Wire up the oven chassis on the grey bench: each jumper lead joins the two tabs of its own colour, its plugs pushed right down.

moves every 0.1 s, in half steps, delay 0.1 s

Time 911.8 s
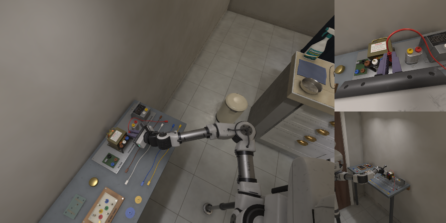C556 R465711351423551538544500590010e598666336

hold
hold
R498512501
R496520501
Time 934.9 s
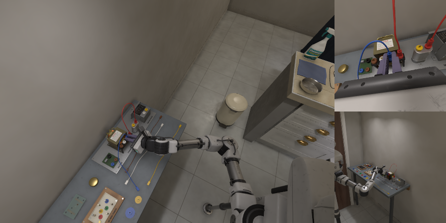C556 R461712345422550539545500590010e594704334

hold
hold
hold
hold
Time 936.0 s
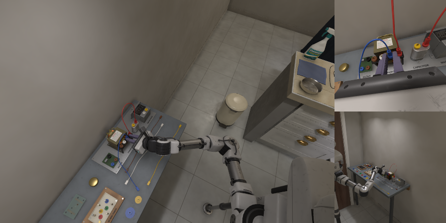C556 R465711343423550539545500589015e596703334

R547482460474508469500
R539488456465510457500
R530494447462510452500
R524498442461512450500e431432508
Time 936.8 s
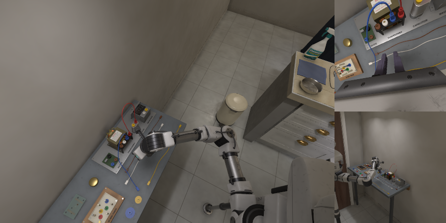C556 R479707323468594514560508580018e580679337

R504518418462512452500e426440482
R501522415462512452500e431430478
R500524411462512452500e434446475
R498534407460512453500e425492474
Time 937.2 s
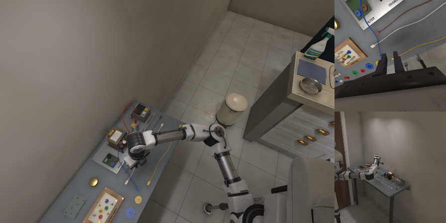C556 R480711307503599488570507571018e565670334

R496544412463512456500e429510474
R494550419469510462500e436526476
R494548443481506477500e460526484
R497544467490502491500e483524493
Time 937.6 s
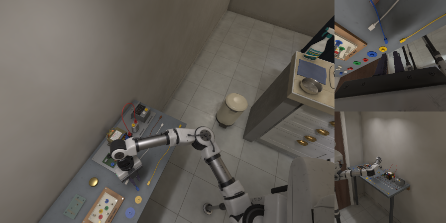C556 R480719289531587463577501564018e550670328

R500528487
R499510496500500500500
hold
hold
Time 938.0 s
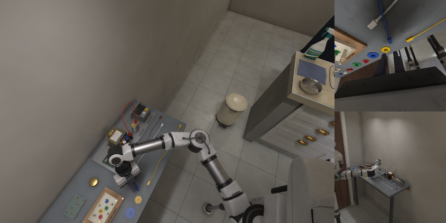C556 R479725284534584459577500564018e547674327

R501514504
R505528507
R505540507497498499500
R505544507495496498500
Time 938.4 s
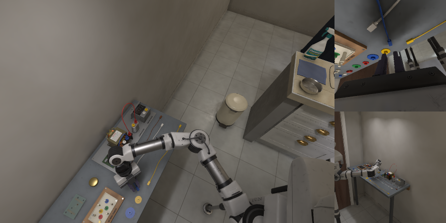C556 R480728285534584459577500564018e548675327

R504542505
R501534502
R500522500
R500514500
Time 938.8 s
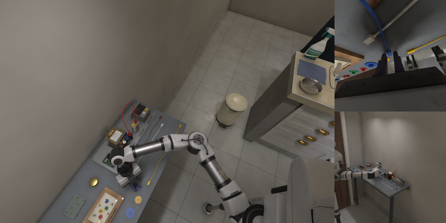C556 R480736286536583457576500565018e547681328

hold
hold
hold
R500502500500500500482
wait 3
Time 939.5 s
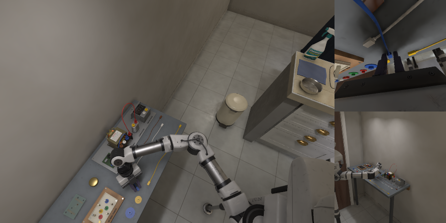C556 R480737286536583457576500565018e547681327

hold
hold
R499500498
R498486501503500501500
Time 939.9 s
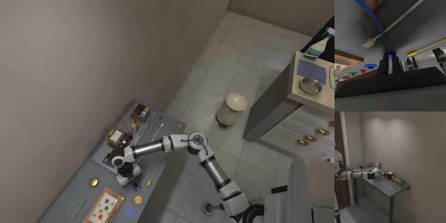C556 R481737286536583458576500565010e547681328

R498470501504500505500e505472502
R496456506512496517500
R491452512523492530500
R485454518531490538500
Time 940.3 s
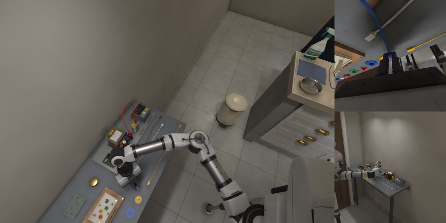C556 R480732286532587461575502566010e549676328

R478456523535490543500
R473462527536490547500e541448509
R468466530537488548500e543448506
R463472533536488547500e538462505
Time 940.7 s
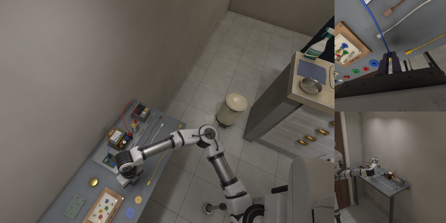C556 R476723291506599485569507572010e557666330

R458478536538488546500e534474505
R454486538538490546500e532482506
R450490539537488548500e530490506
R447494542537488548500
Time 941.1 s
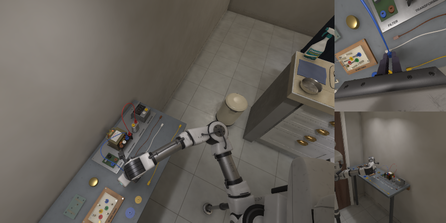C556 R467718298473596511560508580010e564659331

R444500546538488548500
R440508547538490546500
R438514546535490545500
R442522540529492539500e496550508
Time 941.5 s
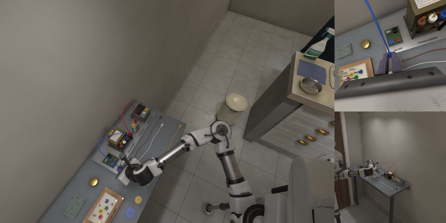C556 R456718307442575530550504586010e568662333

R451528535521494529500
R466528525512496515500
R482524515
R493516505
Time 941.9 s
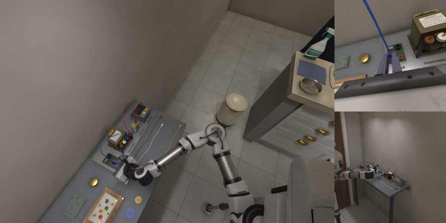C556 R445723314426556537545500589010e566671334

hold
hold
hold
R499506503
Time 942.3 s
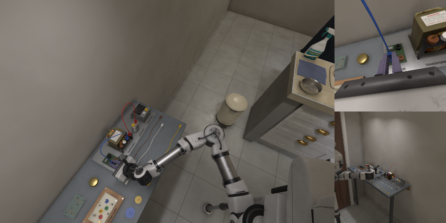C556 R445725314426556537545500589010e566673334

R499510504
R499512504
R501510502
R500508500
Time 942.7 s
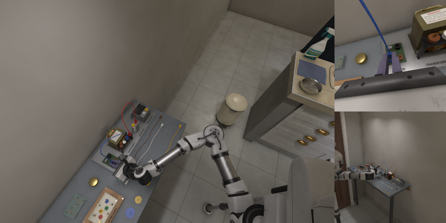C556 R444727315426556537545500589010e566674334

R500506500
R500506500
R500508500
hold
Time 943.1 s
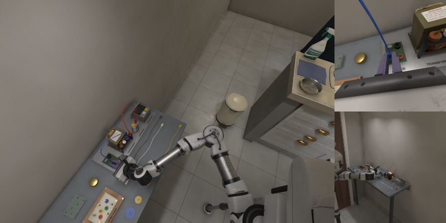C556 R444728315426556537545500589010e566676334

R500506500500500500500
hold
hold
R502506499
R504504499
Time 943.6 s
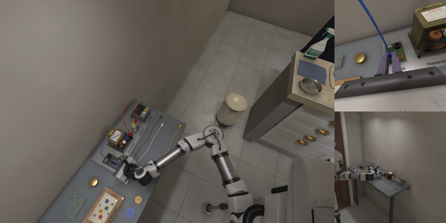C556 R444728315425555537545500589010e566676334

hold
hold
R498502501
R495502504e495490498
Re492490496
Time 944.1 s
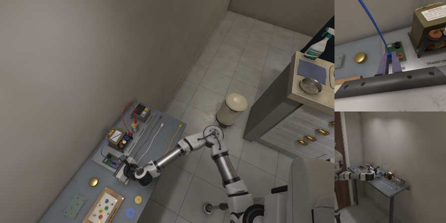C556 R445728315425555537545500589010e566676334

R495502504
R497504503
R499504503
hold
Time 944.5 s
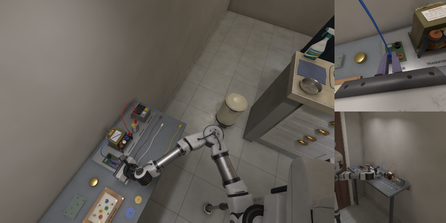C556 R445728315426555537545500589010e565675334

hold
R497512503
R495520504
R495526504
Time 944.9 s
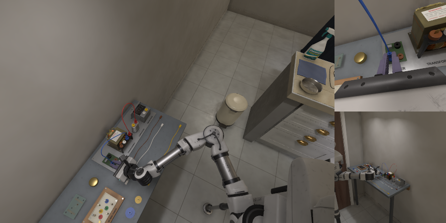C556 R445728314425555537545500590010e566675334

R494528506
R493530509
R493526509
R493524509499502496500
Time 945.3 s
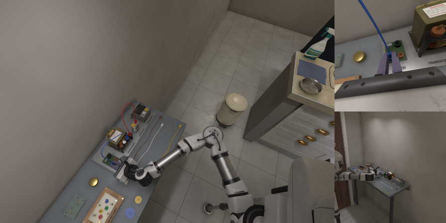C556 R445730314424554537544500590010e566678334

R493522509
R494516506
R498508505
R499502504
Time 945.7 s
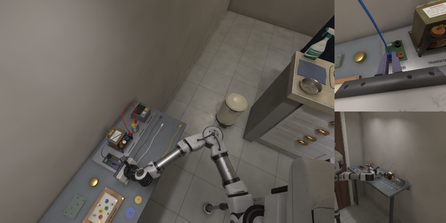C556 R445730314425554538545500589010e565678334

R499498504499500498510e500488500
R499498504499500498505
hold
hold
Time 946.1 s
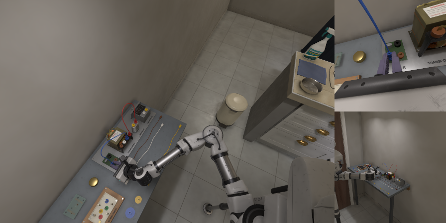C556 R445730314426556537545500590015e565676334

hold
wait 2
R516492492
R533482484498502501500
R547476477490508497500e525480504
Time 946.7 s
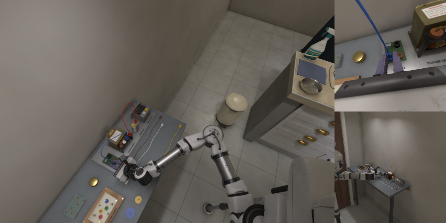C556 R446729314426556537545500589015e566675334

R552476473480516492503e520476503
R552476473466528489500e511478500
R549478476455536487500
R548484479448540485500
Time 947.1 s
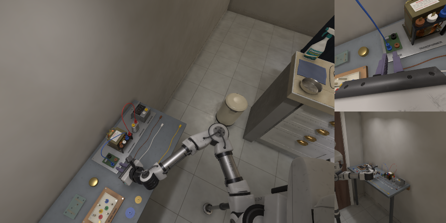C556 R456724309432564537555510583015e570671335

R544486480447540483500
R542488481447540483500e500506500
R541488479447540483500e503508501
R542490481450542484500e507510502
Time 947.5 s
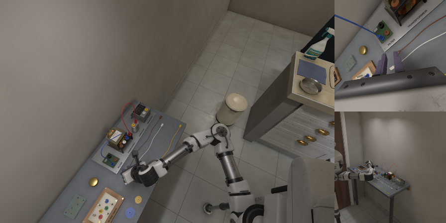C556 R465720305451583527578528556018e571672335

R542492481450540484500e510520503
R542492481447540483500e517526505
R544492480447540483500
R544498482450540484500
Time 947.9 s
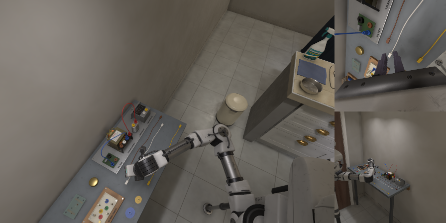C556 R474718301466594506593532519018e574676336

R544498482450540484500
R546502481450540484500e542538504
R546506479450540484500e543540502
R542512481452538483500e544550499
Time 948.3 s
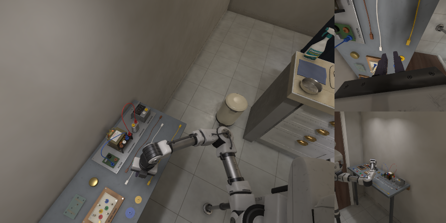C556 R484718297475595480596521480018e581683337

R539520484457532486500e543554495
R530532489469522492500e540546494
R521538493483512495500
R509526497
